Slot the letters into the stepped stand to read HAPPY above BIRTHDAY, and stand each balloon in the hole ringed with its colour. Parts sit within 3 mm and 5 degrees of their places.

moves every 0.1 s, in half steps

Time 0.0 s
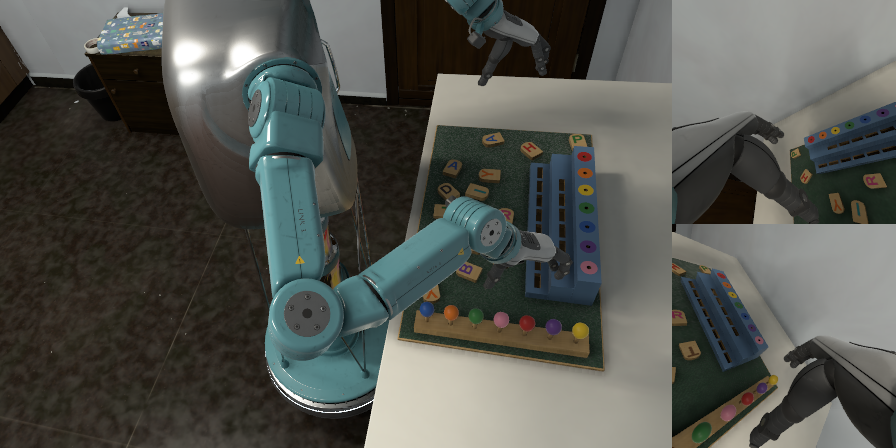C551 R554711387500600500599500517096t515488623i521606624m504606625e469658342 L563678483500600500402500482096t515512623i521394624m504394625e517642548

hold
Lm500502500
Li498500500m500519499
Li496500500m500544485
Li495500500m501555462
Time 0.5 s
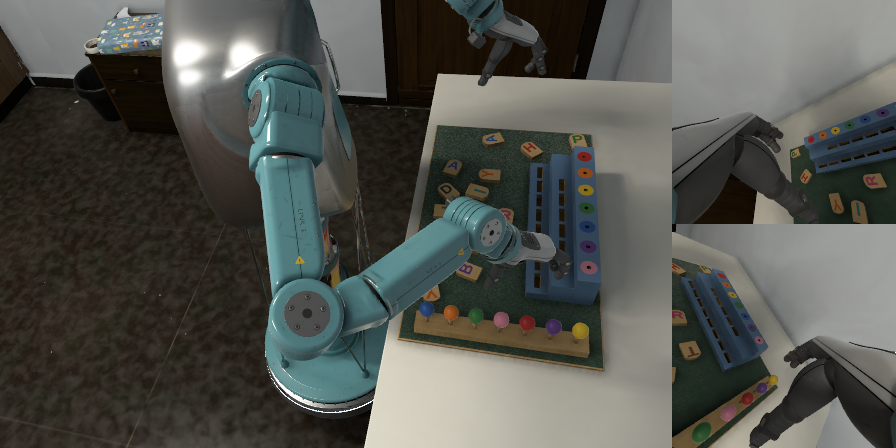C551 R554711387500600500599500517096t515488623i521606624m504606625e469658342 L563678483500600500402500482086t515512623i518395624m504427618e517642548

Lm502541456
Li498500500
Lm501504487
Lm501501493
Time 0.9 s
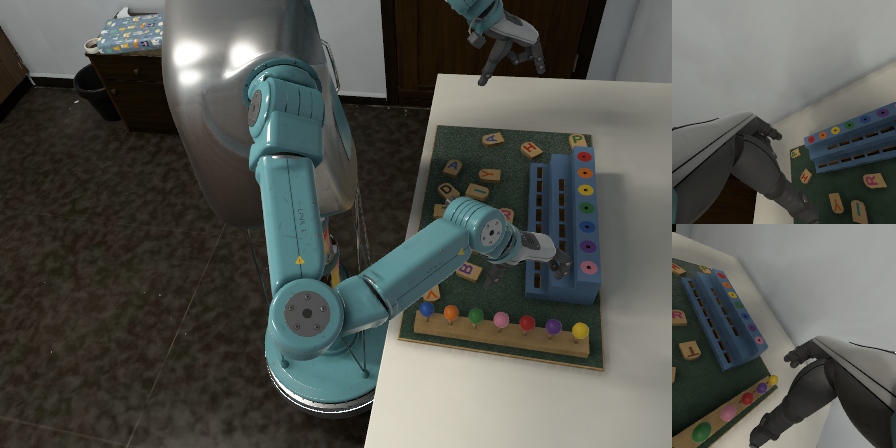C551 R554711387500600500599500517096t515488623i521606624m504606625e469658342 L563678483500600500402500482072t515512623i516395624m506456579e517642548

Lm500500495
B500500498
B500500492
B500500483
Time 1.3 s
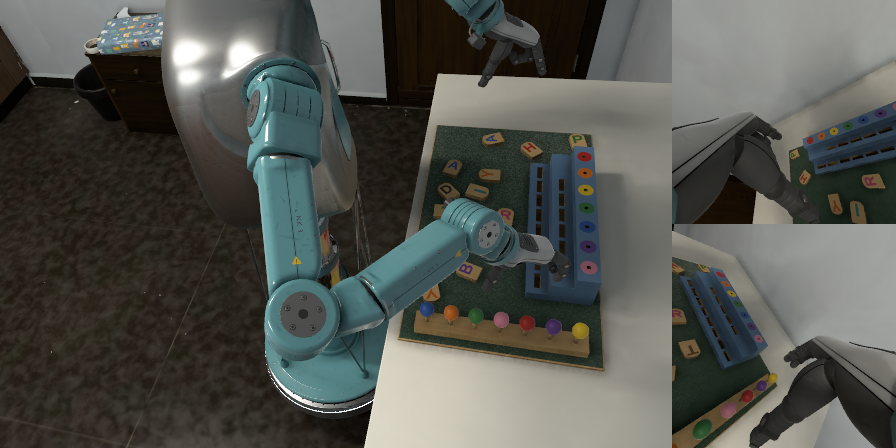C551 R552711386500600500599500516096t515488623i521606624m504606625e468658342 L564678481500600500401500484072t515512623i516394624m506456574e518642547

B500500474
B500500466
B500500458
B500500451
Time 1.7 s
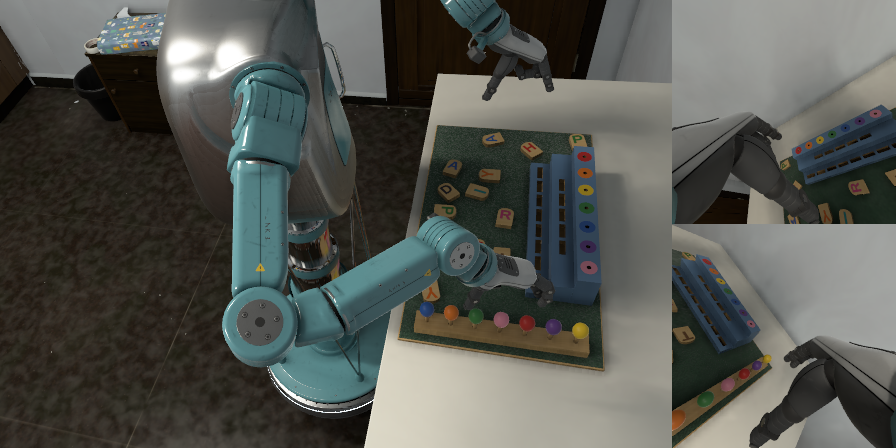C551 R542711374500600500600500505096t515488623i521606624m504606625e455658340 L564678468500600500400500495072t515512623i516394624m506456574e525642540

B500500444
B500500438
B500500433
B500500428
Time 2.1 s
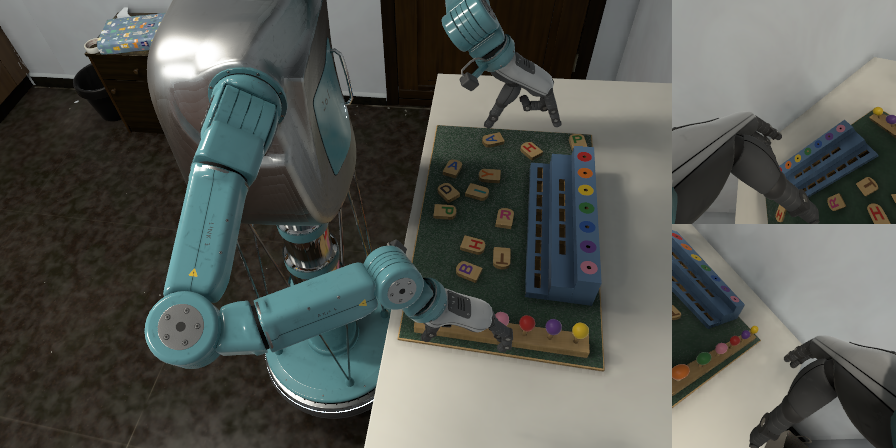C551 R522711358500600500599500485096t515488623i521606624m504606625e431658341 L561678445500600500401500514072t515512623i516394624m506456574e536642524

B500500424
B500500421
B500500419
B500500418
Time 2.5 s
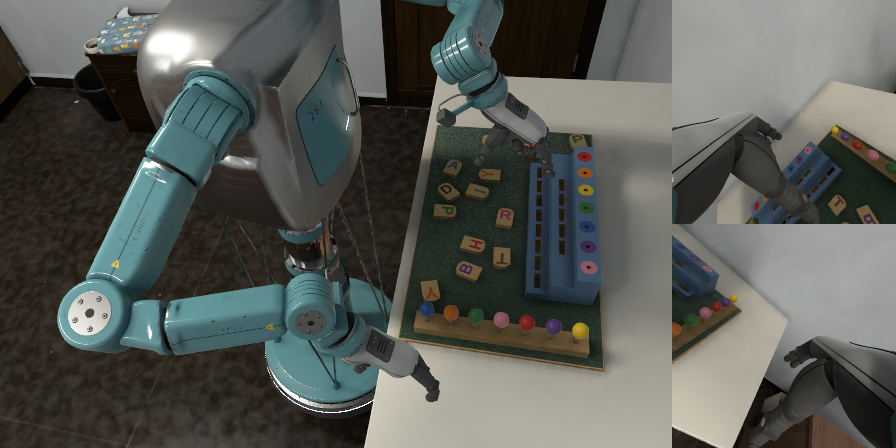C551 R492711343500600500592500462096t515488623i521606624m504606625e400658348 L551678418500600500407500538072t515512623i516394624m506456574e546641501

B500500418
B500500419
B500500420
B500500423
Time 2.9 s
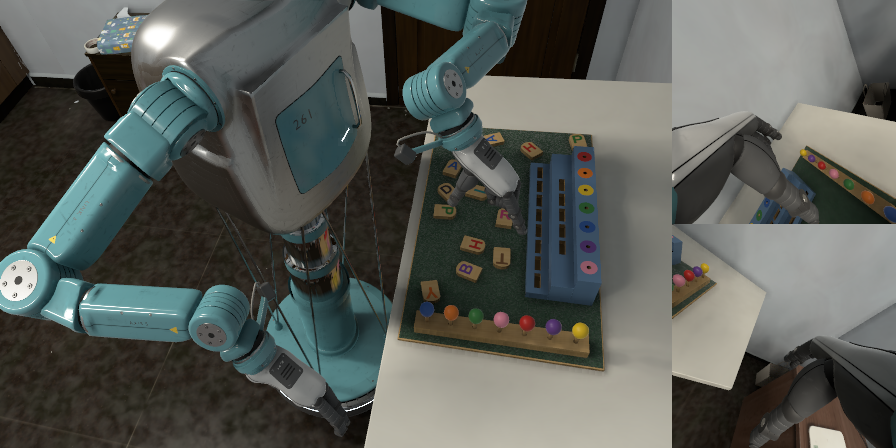C551 R459711335500600500580500441096t515488623i521606624m504606625e371658363 L535678394500600500419500559072t515512623i516394624m506456574e550641475

B500500426
B500500430
B500500435
B500500441
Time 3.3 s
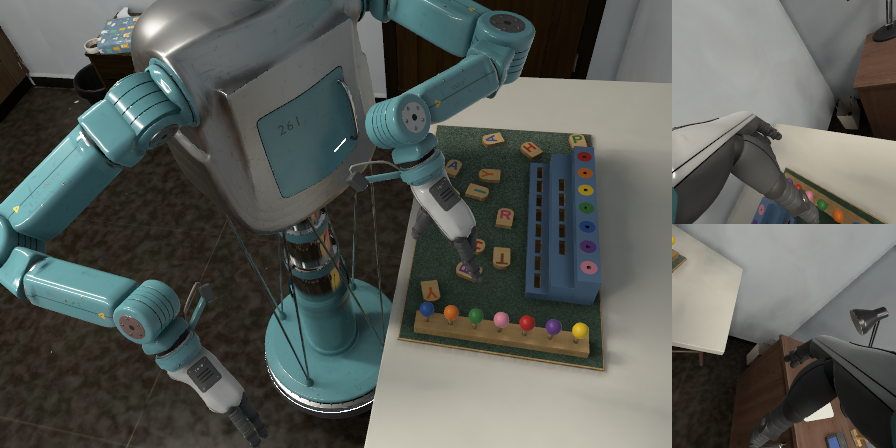C551 R431711335500600500566500425096t515488623i521606624m504606625e350658381 L517678377500600500433500575072t515512623i516394624m506456574e549641453

B500500447
B500500454
B500500461
B500500469
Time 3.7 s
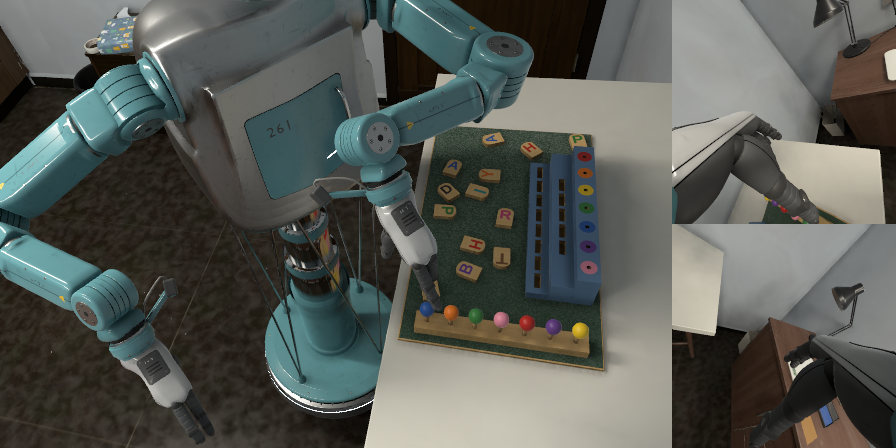C551 R413711339500600500556500417096t515488623i521606624m504606625e338658396 L504678368500600500444500583072t515512623i516394624m506456574e545641438

B500500478
B500500486
hold
hold
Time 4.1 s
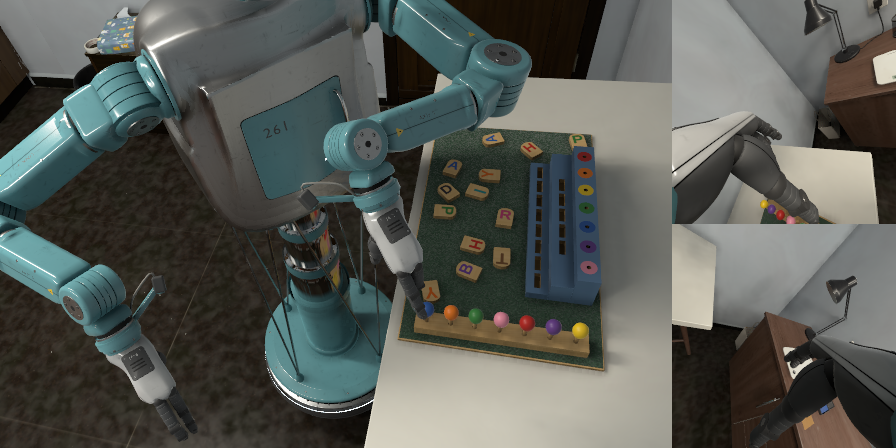C551 R408711340500600500553500415096t515488623i521606624m504606625e335658401 L500678366500600500447500585072t515512623i516394624m506456574e543641434

hold
L516512504503504496500t500495501i500505501 B500500499
L533526510503508490500t500489501i500511501
L556548517506510489500t500488501i500511501
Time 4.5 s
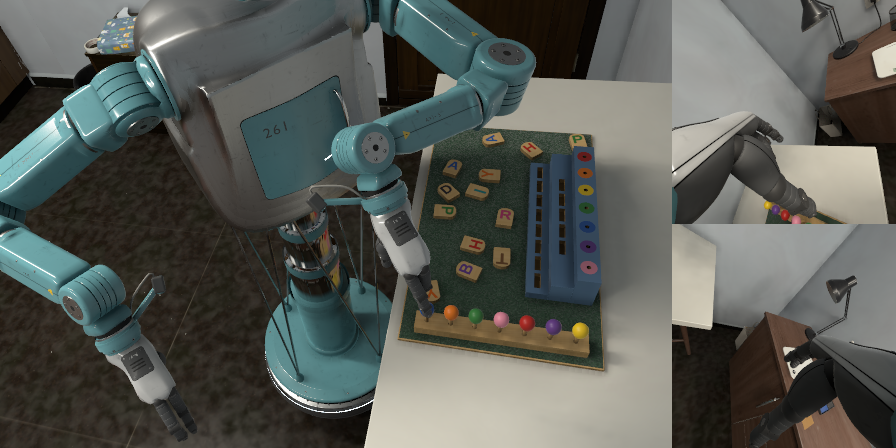C551 R408711340500600500553500415096t515488623i521606624m504606625e335658401 L505682368504600502450501587060t515505624i516403625m506456574e545642435

L572566522506510489500t500487500i500512500
L583580525506510487500t500488500i500513500
L587584526506510487500t500487500i500513500e550528553
L587588526506512487500t500487500i500513500e545526554
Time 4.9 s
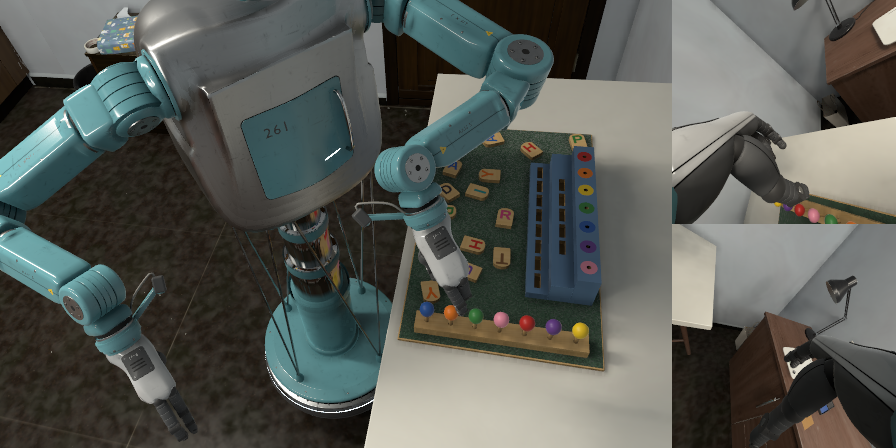C551 R408711340500600500553500415096t515488623i521606624m504606625e335658401 L522698373513599505457501590037t515489624i516419625m506456574e555648445

L587588526506510489500t500488500i500510500e541526556
L587590528506510489500i500505500e533528553
L585590527504510488500t500498500i500503500e528528550
L583592525504510488500t500498500e522528547
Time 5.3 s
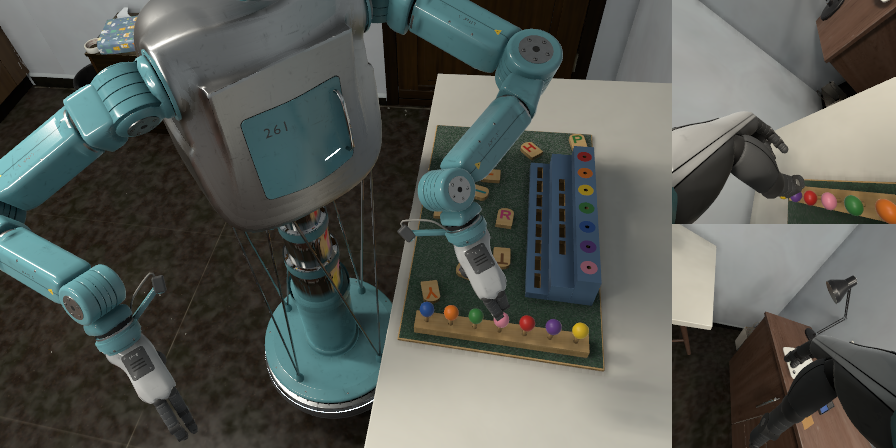C551 R408711340500600500553500415096t515488623i521606624m504606625e335658401 L540717379522597508464501593025t515481624i516426625m506456574e562654456

L583592525506510489500t500495499i500508499m500500499e515528540
L579592525506510487500t500499500i499501500m501500500e510528534
L572588522504510488500t500493499i500506499m500500499e505528527
L552574517503508490500t500502500i500497500m500500501e498526516
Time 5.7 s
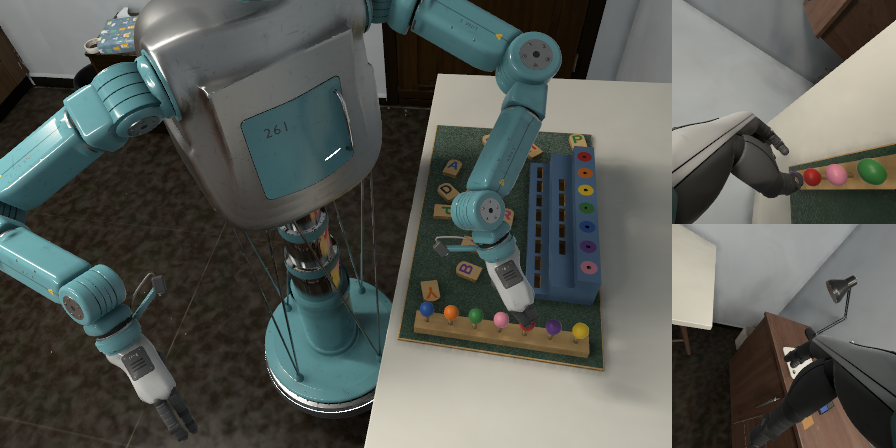C551 R408711340500600500553500415096t515488623i521606624m504606625e335658401 L556735384531595510470500596017t515476624i516431625m506456574e564660463

L535554511e495520509
L516530504501502496500e496512503
hold
hold
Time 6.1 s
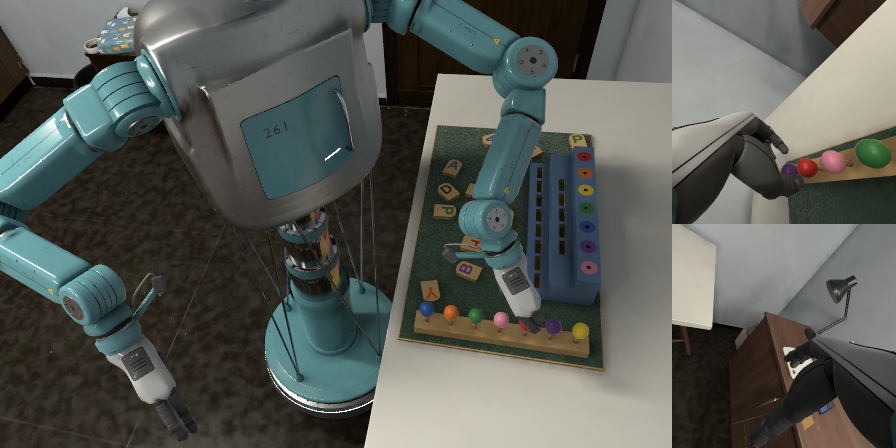C551 R408711340500600500553500415096t515488623i521606624m504606625e335658401 L559741385533594510472500596023t515479624i516427625m506456575e563663464

hold
hold
L501502504500500502500
L505506507
L503518506
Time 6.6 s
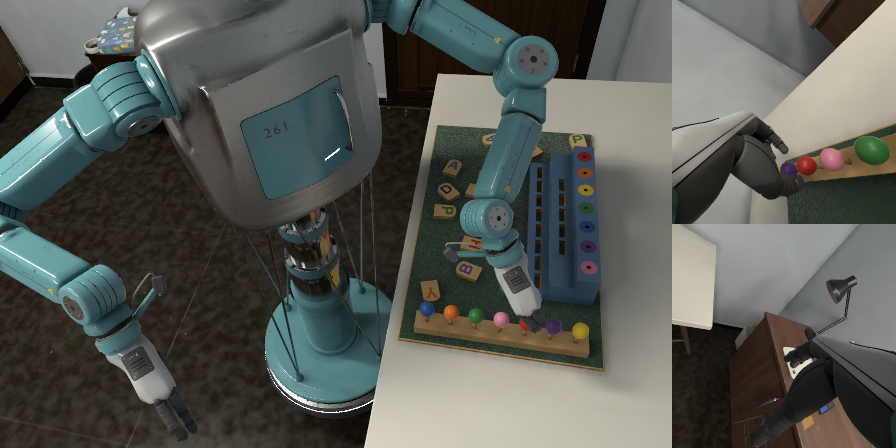C551 R408711340500600500553500415096t515488623i521606624m504606625e335658401 L560742386532594510472500596023t515479624i516427625m506456575e564663465

L502530502
L498536500
L500532500
L500522500
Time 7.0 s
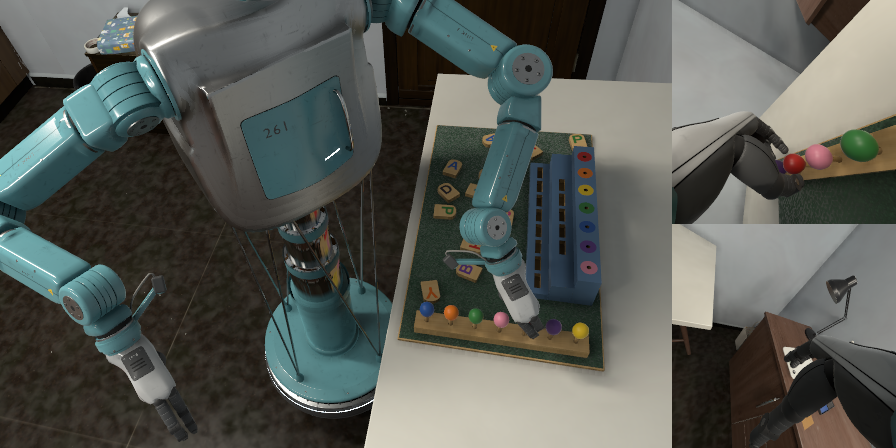C551 R408711340500600500553500415096t515488623i521606624m504606625e335658401 L560748386532594510472500596023t515479624i516427625m506456575e562666465

hold
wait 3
Lt500496501i500503501
L500502500
Lt500495500i500504500
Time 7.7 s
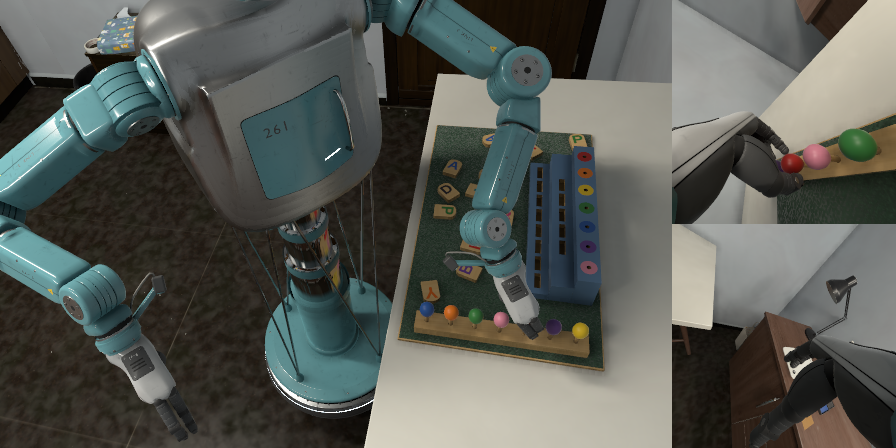C551 R408711340500600500553500415096t515488623i521606624m504606625e335658401 L560749386532594510472500596019t515477625i516429626m506456575e561667464

Lt500494500i500506500
Lt500495500
Lt500496500i500505500
Lt500497499i500503499m500500499
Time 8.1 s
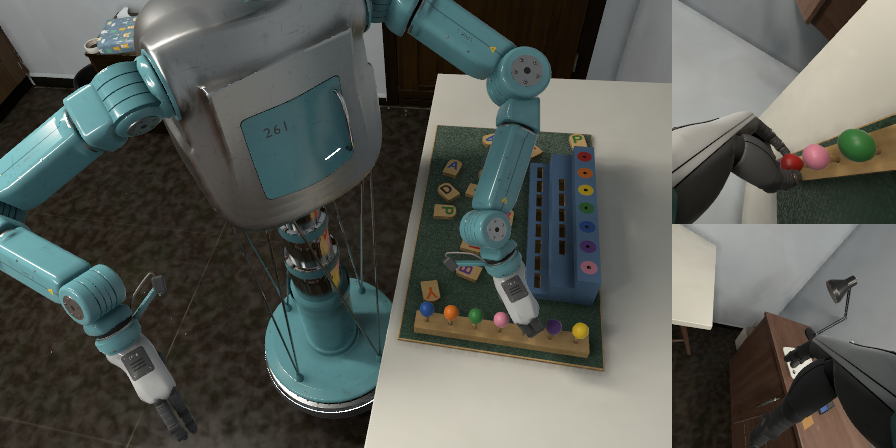C551 R408711340500600500553500415096t515488623i521606624m504606625e335658401 L560749386532594510472500596013t515473625i516433626m506456575e561667464

Lt501492498i501508498m500500497
L500494500t501487496i501512496
L500488500i502513496m500500497
L500478500t501487496i502514496m500500497
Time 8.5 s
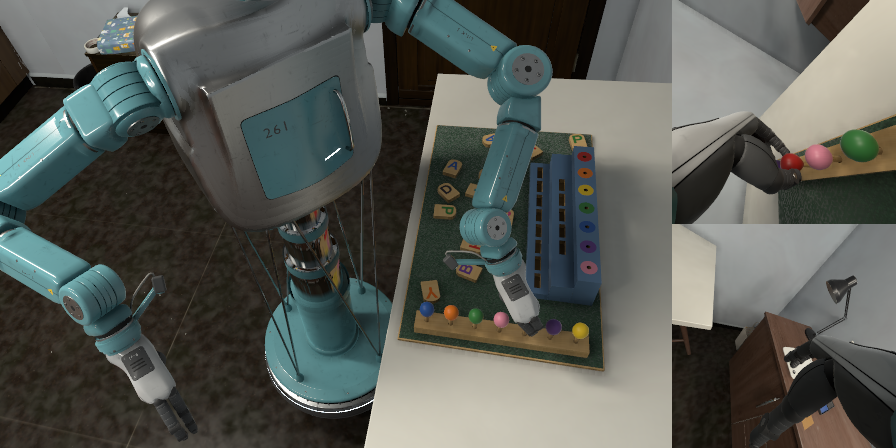C551 R408711340500600500553500415096t515488623i521606624m504606625e335658401 L560747386532594510472500596012t516472624i516434625m506456571e561667465

L500470500m500500497
L500462500m500500497e514476504
L503456506500498500500m500500497e517472506
L518452533500488500500e527472528
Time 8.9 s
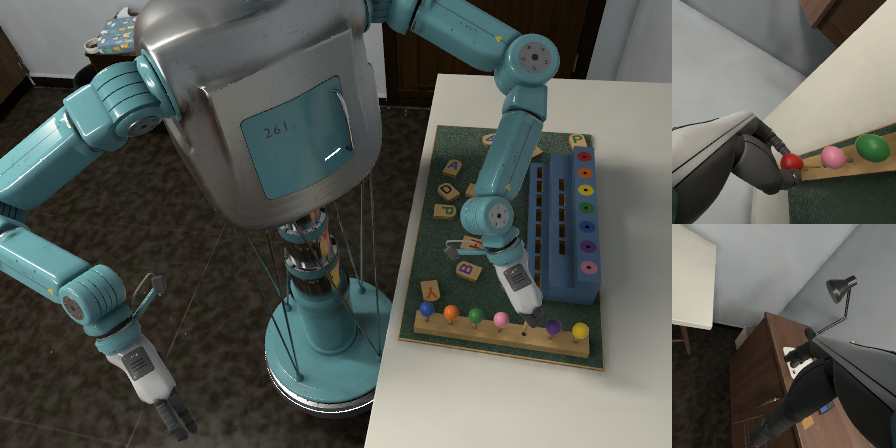C551 R408711340500600500553500415096t515488623i521606624m504606625e335658401 L560740386533594510472500596012t516472624i516434625m506456568e564662466

L536452563500480500500m500500497e535472553
L551460587500476500500e539472574
L555470600500476500500m500500497e535474585
L557476602500478500500e529474590
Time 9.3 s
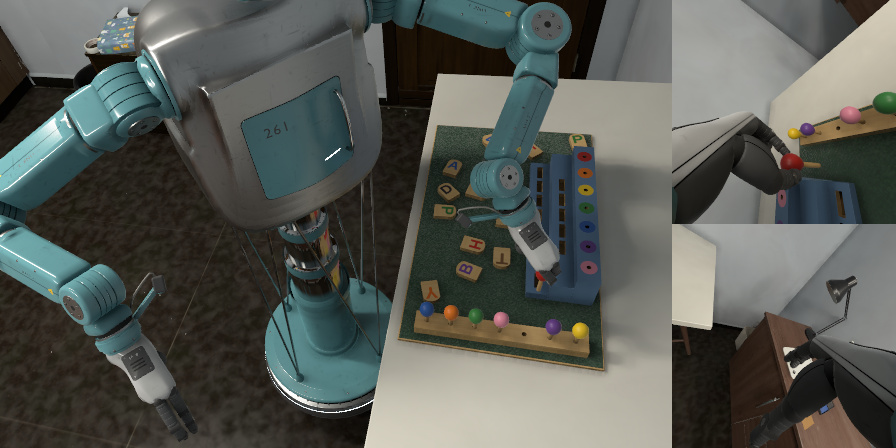C551 R408711340500600500553500415096t515488623i521606624m504606625e335658401 L570731406530594514455501589012t516472624i516434625m506456564e571657480

L559478603502480500500e522472592
L559482605502480500500m500499499e516472593
L559484607502480500500e510472596
L559486607500482500500e504466595
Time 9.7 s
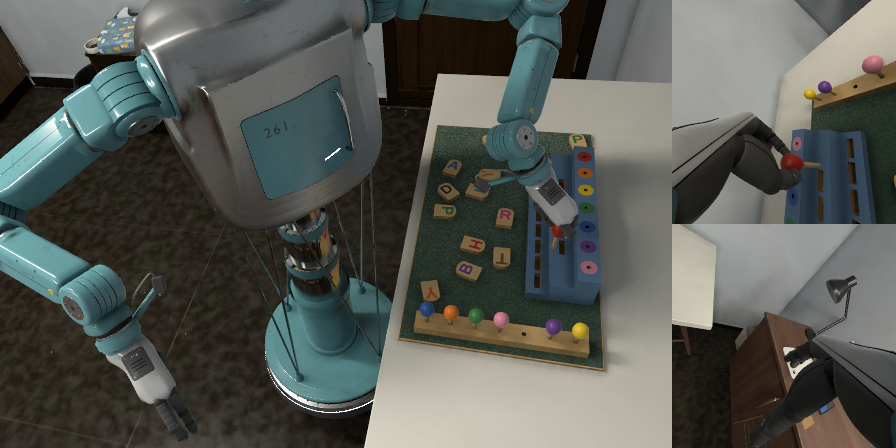C551 R408711340500600500553500415096t515488623i521606624m504606625e335658401 L582728428528594519443500582012t516472624i516434625m506455563e575651500

L559486605500482500500
L559488605500480500500
L559490607502480500500
L559490607502482500500
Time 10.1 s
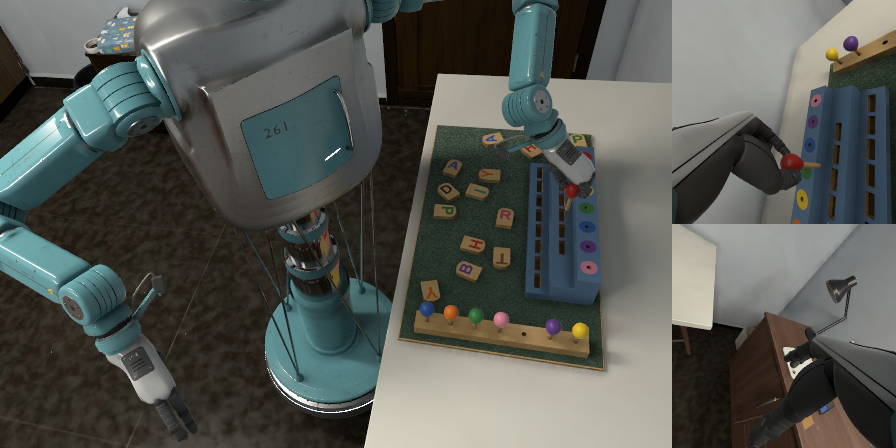C551 R408711340500600500553500415096t515488623i521606624m504606625e335658401 L594725450525594523433500574012t516472624i516434625m506455563e573644519

L559490605500482500500
L559492605500480498500
L559496605500480498500
L557500602502480500500
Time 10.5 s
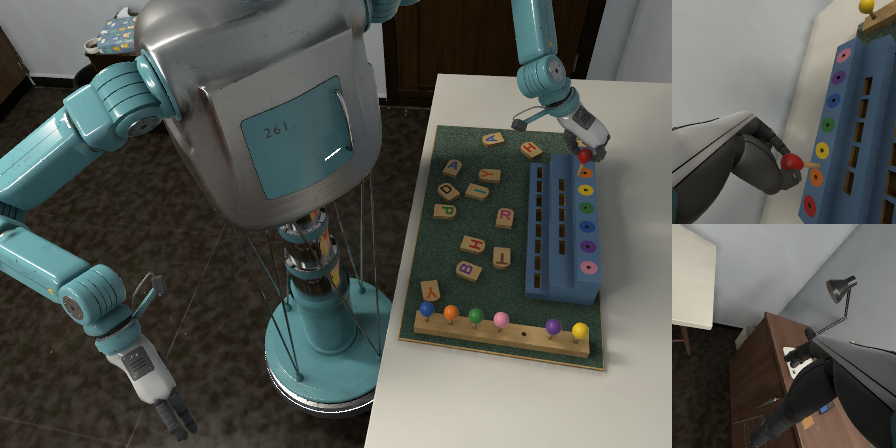C551 R408711340500600500553500415096t515488623i521606624m504606625e335658401 L605724472522594526423500564012t516472624i516434625m506455563e567637533

L554504596502480500500
L542510576500484500500
L529514552500488500500
L515510526
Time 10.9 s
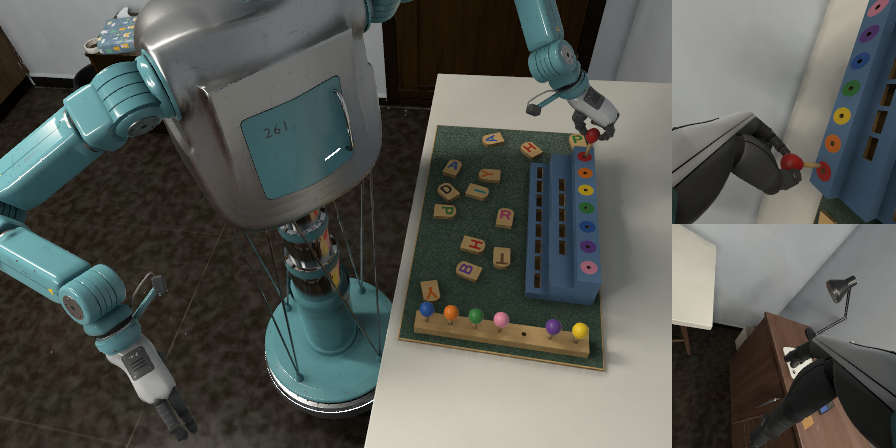C551 R408711340500600500553500415096t515488623i521606624m504606625e335658401 L613726486519594528417500556012t516472624i516434625m506455563e564633539

hold
hold
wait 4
L500500502
L497498506498500498500
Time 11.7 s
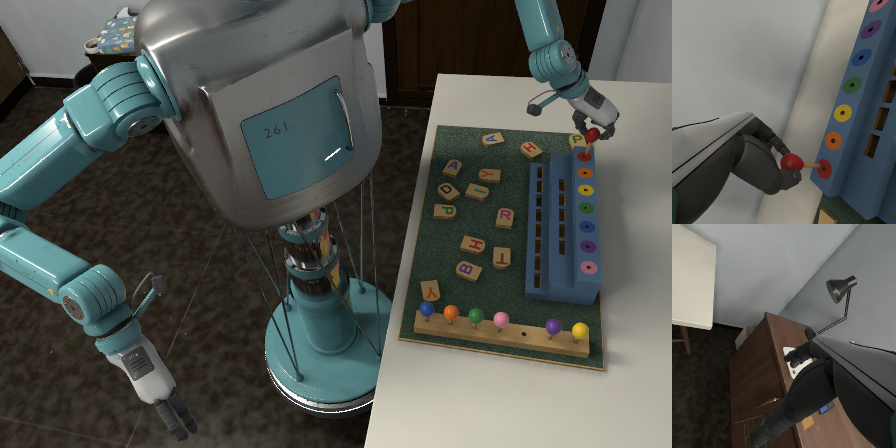C551 R408711340500600500553500415096t515488623i521606624m504606625e335658401 L613726487519594528417500556012t516472624i516434625m506455563e564633539

L497500508499500496500
L497504506
L498508502
L498512500
